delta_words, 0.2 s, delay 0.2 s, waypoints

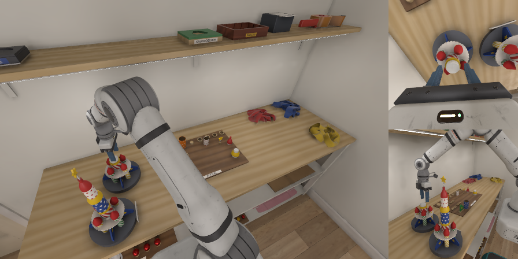R -383 605 512, -5 100 -1, 16 0 -99, 54. Camera 1586, 0 66 75, 100 0 0

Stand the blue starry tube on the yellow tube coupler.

R right 133 down 19 near 7 ccw 6 tipright 1 open 12
